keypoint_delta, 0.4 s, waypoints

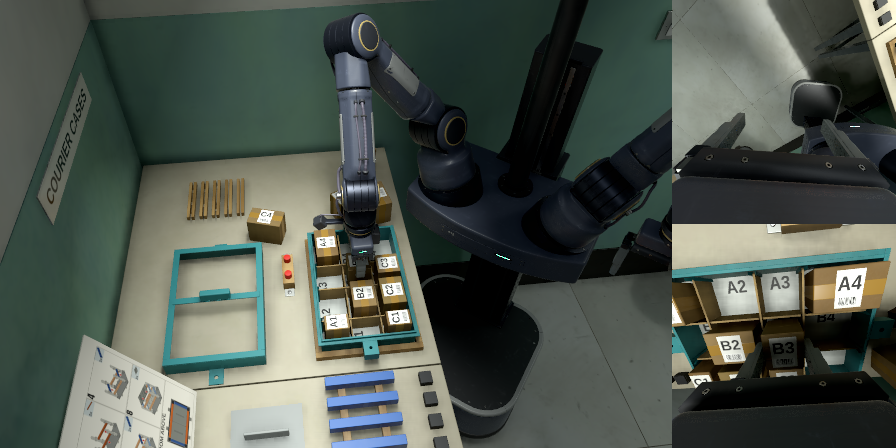R 49 1042 827, 1 100 0, -12 0 99, 53. L 565 825 609, 0 100 0, -84 0 55, 110. Base. Camera 1135, 0 74 67, 100 0 0

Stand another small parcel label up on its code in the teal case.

R500527499501501487499500517 L500500499500501501500500501 B500500500
